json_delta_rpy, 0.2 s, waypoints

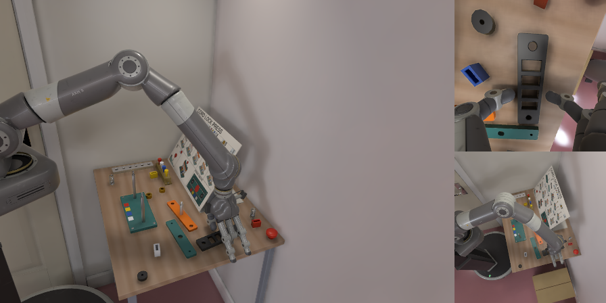R 457 -485 801, -1 -2 -100, -39 -92 2, 57, tips 0 -41 164, 30 124 157, 0 39 166, -30 124 157. Base. Camera -228 -884 1543, 77 45 -46, 54 -84 9

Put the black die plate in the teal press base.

{"arm": {"position": {"x": 9.7, "y": -4.1, "z": 1.8}, "thumb": {"thumb_x": 0.0, "thumb_y": 0.0, "thumb_z": -0.4}, "index": {"index_x": 0.0, "index_y": 0.6, "index_z": -0.5}, "middle": {"middle_x": 0.0, "middle_y": -0.1, "middle_z": 0.1}, "ring": {"ring_x": 0.0, "ring_y": -0.3, "ring_z": 0.4}}}
